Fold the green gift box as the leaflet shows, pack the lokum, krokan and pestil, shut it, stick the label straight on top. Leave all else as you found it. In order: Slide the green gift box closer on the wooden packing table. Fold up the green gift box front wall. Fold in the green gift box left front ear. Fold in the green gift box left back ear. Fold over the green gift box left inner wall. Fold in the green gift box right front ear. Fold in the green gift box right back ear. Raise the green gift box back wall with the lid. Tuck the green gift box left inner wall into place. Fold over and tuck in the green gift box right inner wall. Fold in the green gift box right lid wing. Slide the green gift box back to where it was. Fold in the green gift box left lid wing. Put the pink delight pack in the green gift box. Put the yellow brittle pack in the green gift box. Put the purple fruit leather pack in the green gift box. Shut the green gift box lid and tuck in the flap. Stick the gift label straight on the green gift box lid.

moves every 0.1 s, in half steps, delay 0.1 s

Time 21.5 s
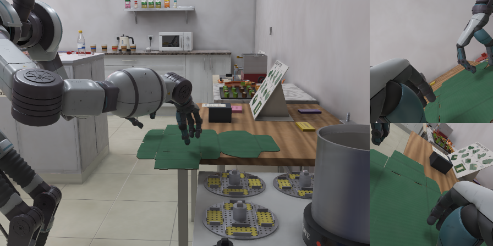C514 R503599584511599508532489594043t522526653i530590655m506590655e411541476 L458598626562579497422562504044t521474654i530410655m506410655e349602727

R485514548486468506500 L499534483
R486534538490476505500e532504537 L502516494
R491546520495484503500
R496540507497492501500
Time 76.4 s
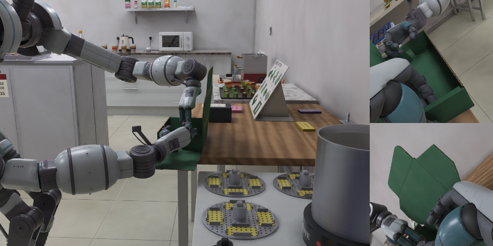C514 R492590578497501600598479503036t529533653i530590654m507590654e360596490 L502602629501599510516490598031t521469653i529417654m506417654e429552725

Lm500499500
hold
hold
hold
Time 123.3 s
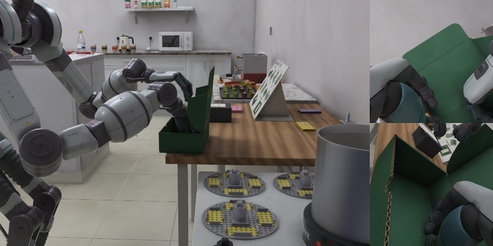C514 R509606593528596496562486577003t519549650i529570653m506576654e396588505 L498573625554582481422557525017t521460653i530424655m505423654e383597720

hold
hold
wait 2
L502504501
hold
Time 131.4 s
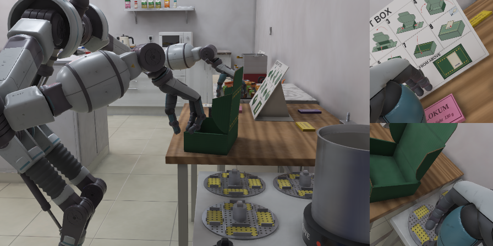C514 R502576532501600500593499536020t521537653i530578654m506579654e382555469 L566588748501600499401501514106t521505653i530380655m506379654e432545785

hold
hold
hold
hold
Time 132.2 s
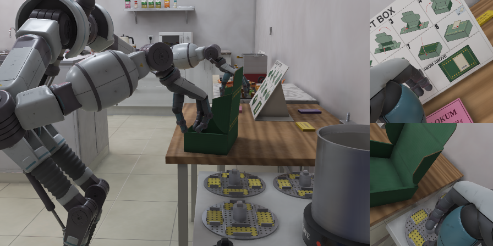C514 R504576532501600500593499536020t521537653i530578654m506579654e383555470 L568587749502600499401502514106t521505653i530380655m506379654e433545786

hold
hold
L504514501t500498500i499501500m500502500
L507530504t500494500i499504500m500505500
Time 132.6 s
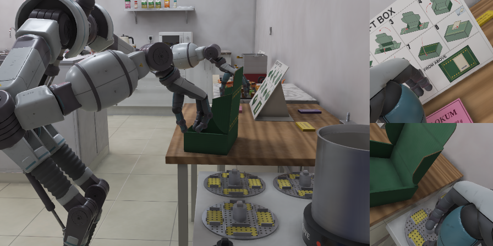C514 R503576532501600500593499536020t521537653i530578654m506579654e383555470 L568587749502600499401502514106t521505653i530380655m506379654e433545786

L510558507500502500500i500504500
L516576509i500502500m500501500
L514584509t500489501i500507501m500504500
L513572506t500499500i500501500m500501500
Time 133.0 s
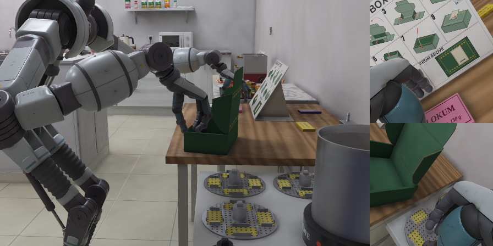C514 R503576532501600500593499536020t521537653i530578654m506579654e383555470 L571599750501600499401502515095t521499653i530384655m506383654e434551782

L506554502t500502500
L500536500
L498520499
Lt500503500
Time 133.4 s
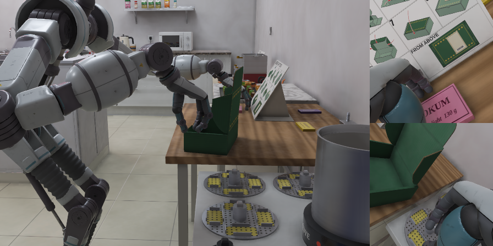C514 R503576532501600500593499536020t521537653i530578654m506579654e383555470 L572607751501600499401501515092t521497653i530385655m506385654e435553781

hold
Lt502504500
hold
L497516501t501499500i500503500m500504500
L497510501t501497500i500504500m500505500
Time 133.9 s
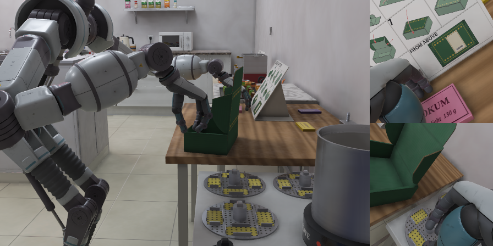C514 R503576532501600500593499536020t521537653i530578654m506579654e383555470 L572607751500600500401500515092t521497654i530385655m506385654e436554780

L497506501i500504500m500505500
L497506501t501496500i500504500m500505500
Li500504500m500505500
Lt500496500i500504500m500505500
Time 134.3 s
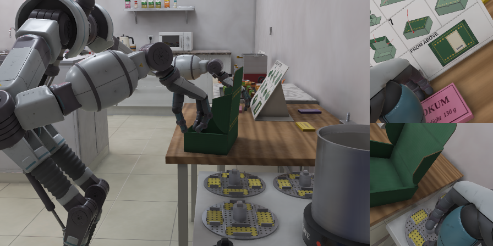C514 R503576532501600500593499536020t521537653i530578654m506579654e383555470 L572607751501600500401501515084t521495653i530391655m506392654e435553781

Lt500495500i500504500m500505500
Li500504500m500505500
Lt500494500i500504500m500505500
Li500505500m500505500
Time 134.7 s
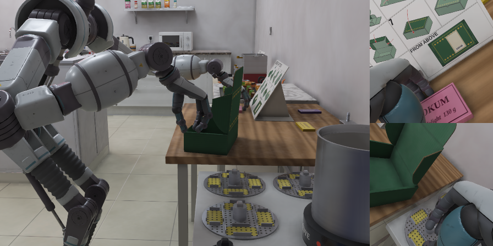C514 R503576532501600500593499536020t521537653i530578654m506579654e383555470 L571607751501600500401501515078t521495653i530396655m506398654e435553781

Lt500494500i500505500m500505500
Lt500493500i500505500m499500500
Li500505500m500499500
Lt500493500i500505500m500498500
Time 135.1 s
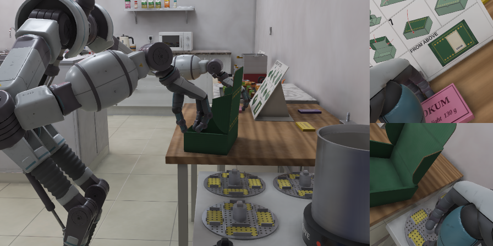C514 R503576532501600500593499536020t521537653i530578654m506579654e383555470 L571607751501600500401501515072t521493653i530402655m505400654e435553781

Lt501493500i500501500
Lt501497500i500499500
Lt501494501i500503500m500502500
Lt501490500i500507499m500503499
Lt501485500i500509499m500504499
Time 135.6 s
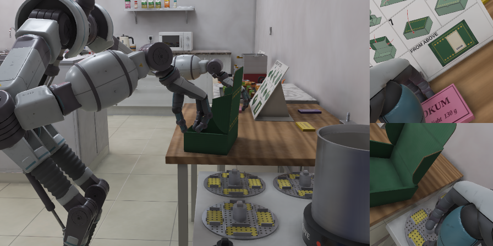C514 R503576532501600500593499536020t521537653i530578654m506579654e383555470 L571607751501600500401501515069t521492653i530404655m506401654e435553781

Li500507499
Lt501485500i500508499m500503500
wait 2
L502488501t501485499
L502464501
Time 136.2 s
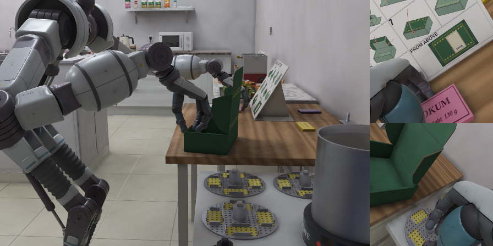C514 R503576532501600500593499536020t521537653i530578654m506579654e383555470 L571607751500600500401501515066t521490653i530405655m506404654e435553781

L502424501
L497396495501502498500
L488384477501504498500
L477396455500506500500i500510499m500504500e498462518
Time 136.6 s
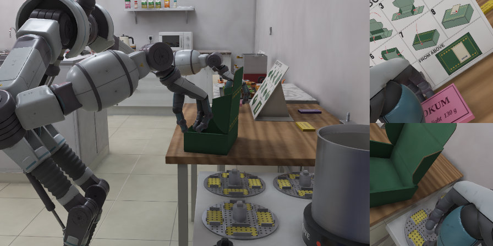C514 R504576532501600500593499536020t521537653i530578654m506579654e383555470 L572595751502600500401502515065t521489653i530404655m506403654e435549783

L460432427500508500500e493474515
L450464407500510500500e489488509
L443490394497512501500e489502503
L443494394497514501500e494506500
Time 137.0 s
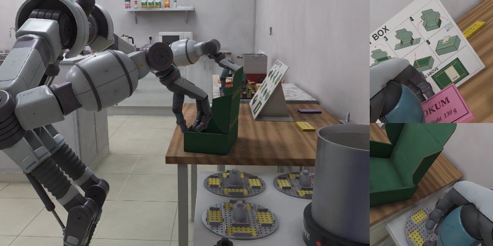C514 R504576532501600500593499536020t521537653i530578654m506579654e383554470 L563580735503600500402502521065t521489653i530404655m506403655e433544786

L444500392497514501500e499512496
L442500391500514500500
L442500391500512500500
L442500391499512502500
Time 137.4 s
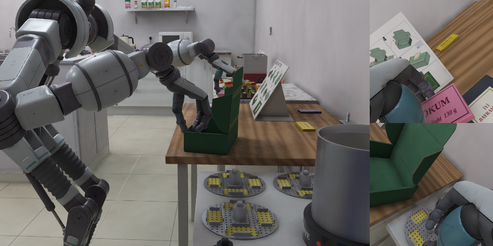C514 R504576532501600500593499536020t521537653i530578654m506579654e383555470 L552579713503600500405503530065t521489653i530404655m506403655e433547785

L444500392497514501500
L444498392497514501500
L442498391499514502500
L444498392499512502500
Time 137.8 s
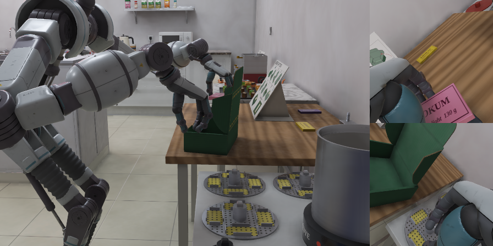C514 R504576532501600500593499536020t521537653i530578654m506579654e383555470 L541580692502600499408502539065t521489653i530404655m506403655e437553780

L444498392500512500500
L444500392500512500500
L444500392500512500500e540536454
L446500393497512501500
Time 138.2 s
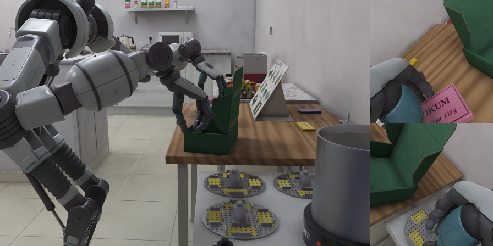C514 R504576532501600500593499536020t521537653i530578654m506579654e383554470 L529580670503600500411502546065t521489653i530404655m506403655e444561771

L446502391
L452502388
L455506385499498502500
L458508386499496502500
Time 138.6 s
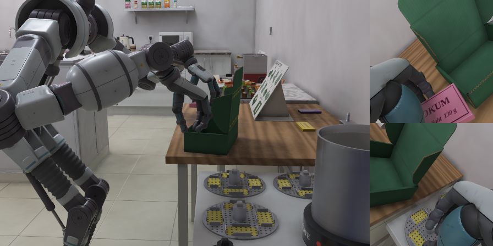C514 R503576532501600500593499536020t521537653i530578654m506579654e383554470 L520580651502600499413503550065t521489653i530404655m506403655e451568761

L459508384499492502500
L465508384500490500500
L487508383500488500500e554538376
L513510385500486500500e556526375
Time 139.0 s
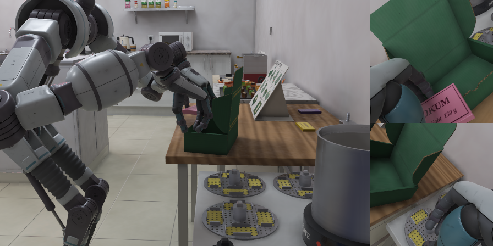C514 R504576532501600500593499536020t521537653i530578654m506579654e383554470 L512582625502600499410502544065t521489653i530404655m506403655e464581733

L545508392500482500500e553514378
L563514407500482500500e543508390
L558542430500486500500e519512428
L539578456498490499500e490524465
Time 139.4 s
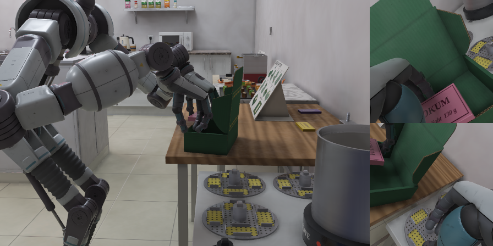C514 R504576532501600500593499536020t521537653i530578654m506579654e383554470 L521585604501600500406501533065t521489653i530404655m506403655e473584712

L519598481e467532498
L508596496499498497500e460530515
L501576503e467522519
L499550504
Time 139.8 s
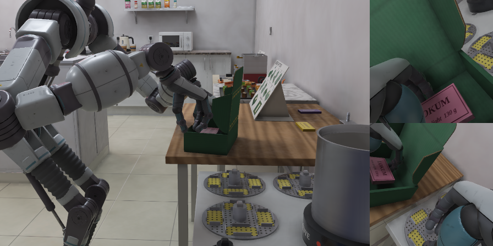C514 R504576532501600500593499536020t521537653i530578654m506579654e383555470 L525601600501600500405501530065t521489653i530404655m506403655e468588711

L499522502
hold
Lt502486500i499510499m500504499
hold
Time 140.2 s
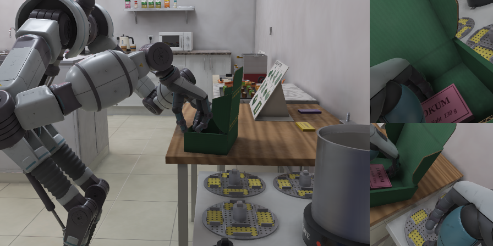C514 R503576532501600500593499536020t521537653i530578654m506579654e383555470 L525607600501600499405502530065t521489653i530404655m506403655e465590712

hold
Lt501493500i500505500m500502500
L499502502t499500500i501500500m500499500
L499500502
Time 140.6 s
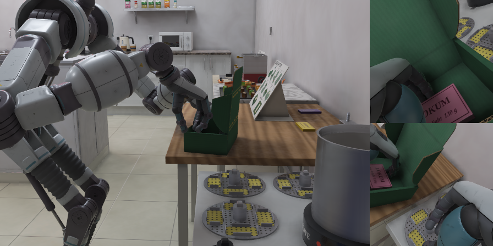C514 R503576532501600500593499536020t521537653i530578654m506579654e383555470 L525607600501600499405501530066t522489653i530404655m506403654e466590712

L501496503t499501500i500499500m500499500
L502484501m500499500
L502464501t500501500i500499500m500499500
L500432500t500504500i500495500m500495500
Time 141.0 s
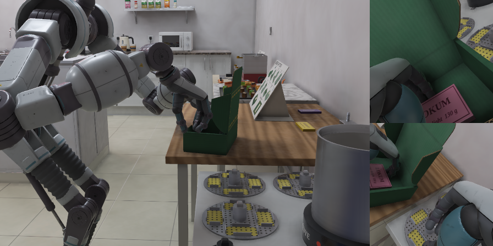C514 R504576532501600500593499536020t521537653i530578654m506579654e383555470 L525606600501600499405502530069t521491653i530402655m506402655e466590712

L497406503t500507500i500489499m500490500e538470485
L485396514t500504500m500491500e538466493
L473406531t501500500e527470508
L453436556t500497500e501486536
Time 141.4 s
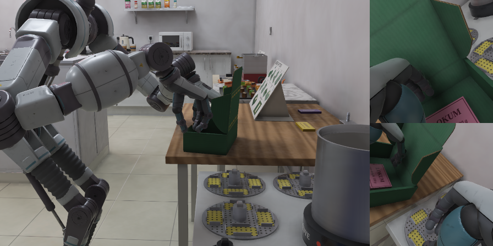C514 R504576532501600500593499536020t521537653i530578654m506579654e383555470 L523587602502600499405502530084t521496653i530392654m505392655e473584711

L441466580t500497500e477496566
L448486599502504501500t500498500e460498594
L471492610502506501500e454488611
L501496616501510503500e451474621
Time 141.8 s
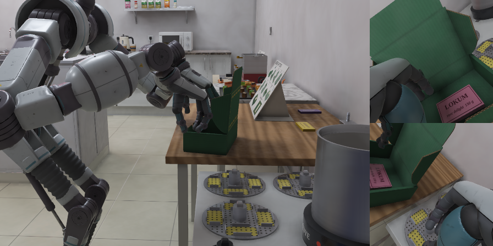C514 R503576532501600501593498536020t521537653i530578654m506579654e383555470 L513580618503600499405503532082t521493653i530391654m505392654e466582728

L522502616501512503500e448464624
L535502614501514503500e447456622
L542504612500512500500e448452611
L558500600500508500500
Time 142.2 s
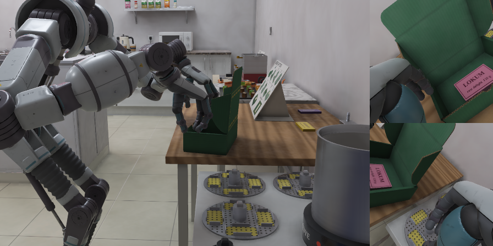C514 R504576532501600501593498536020t521537653i530578654m506579654e383555470 L517579640502600499408502540082t521493653i530391654m505392654e456574752

L576500585
L597498558500494500500
L609500534500488500500
L616500512500484500500
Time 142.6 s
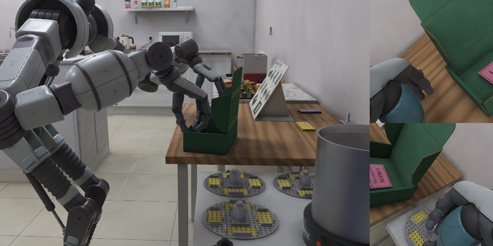C514 R503575532501600500593499536020t521537653i530578654m506579654e383555470 L531579655502600499409502541082t521493653i530391654m505392654e454569759

L618500499501482498500
L618500493501482498500
L618500493501480498500e559492441
L618498493501480498500
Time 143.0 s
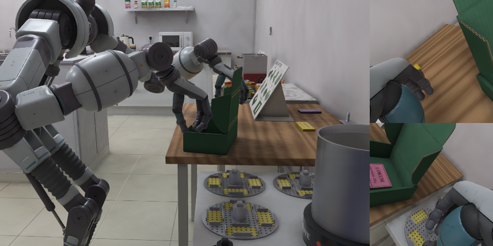C514 R504576532501600500593499536020t521537653i530578654m506579654e383555470 L557579657501600499404501529082t521493653i530391654m505391654e467568747

L618498493501480498500
L618500493501482498500
L618500493501480496500
L618502493501482496500
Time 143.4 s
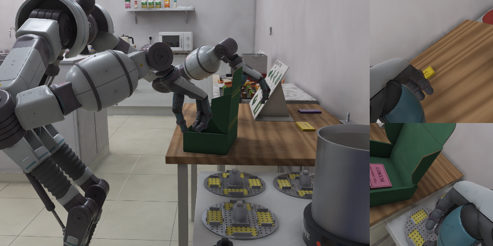C514 R504576532501600500593499536020t521537653i530578654m506579654e383554470 L580579656501600499401501516082t521493653i530391654m505391654e478565734

L618504491501482496500e557470432
L618510493501486498500
L616518493501488496500
L613530494
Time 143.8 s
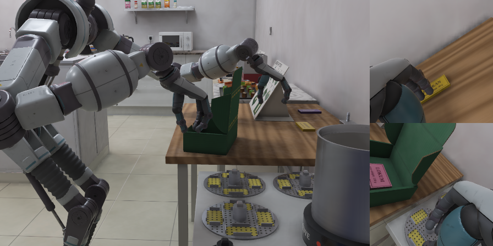C514 R503576532501600500593499536020t521537653i530578654m506579654e383555470 L604580656500600499400500506082t521493653i530391654m505391654e489559720

L611536493501496496500
L611538495
L605538493
L582532494503500497500
